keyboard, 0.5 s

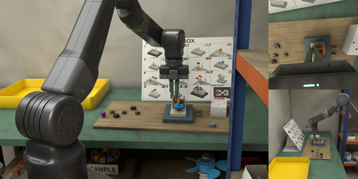R 143 387 1153, 0 100 0, 98 0 -17, 7. Base. Camera 467, -1 30 96, 100 4 0

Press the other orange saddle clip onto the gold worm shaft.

> a1 w1 z15
